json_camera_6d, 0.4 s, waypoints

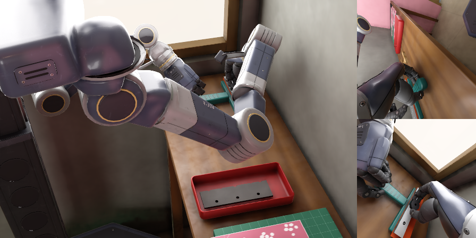R 165 -97 1304, 4 75 66, -31 -61 72, 23, tips 15 27 124, 24 65 125, 6 65 126, -10 41 65, -21 39 59. L 59 -57 1304, 61 38 70, -31 -70 64, 26, tips 15 -25 124, 24 -66 125, 6 -66 125, -10 -43 56, -22 -42 51. Base. Camera 1638, -3 -75 -66
{"right": {"position": [0.165, -0.097, 1.304], "rotation": [-0.949, 0.232, -0.215, -0.314, -0.614, 0.724], "gripper": 0.023, "thumb": [0.015, 0.027, 0.124], "index": [0.024, 0.065, 0.125], "middle": [0.006, 0.065, 0.126], "ring": [-0.010, 0.041, 0.065], "little": [-0.021, 0.039, 0.059]}, "left": {"position": [0.059, -0.057, 1.304], "rotation": [-0.732, 0.608, 0.308, -0.310, -0.699, 0.644], "gripper": 0.026, "thumb": [0.015, -0.025, 0.124], "index": [0.024, -0.066, 0.125], "middle": [0.006, -0.066, 0.125], "ring": [-0.010, -0.043, 0.056], "little": [-0.022, -0.042, 0.051]}, "base": [0.000, 0.000, 0.000]}

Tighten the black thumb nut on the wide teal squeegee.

{"right": {"position": [0.165, -0.097, 1.303], "rotation": [-0.958, -0.160, 0.239, 0.285, -0.640, 0.714], "gripper": 0.006, "thumb": [0.017, 0.049, 0.117], "index": [0.022, 0.054, 0.122], "middle": [0.006, 0.054, 0.121], "ring": [-0.010, 0.041, 0.061], "little": [-0.020, 0.040, 0.055]}, "left": {"position": [0.059, -0.057, 1.304], "rotation": [-0.734, 0.604, 0.312, -0.305, -0.703, 0.643], "gripper": 0.013, "thumb": [0.019, -0.059, 0.111], "index": [0.021, -0.048, 0.118], "middle": [0.005, -0.049, 0.118], "ring": [-0.010, -0.043, 0.056], "little": [-0.021, -0.041, 0.051]}, "base": [0.000, 0.000, 0.000]}
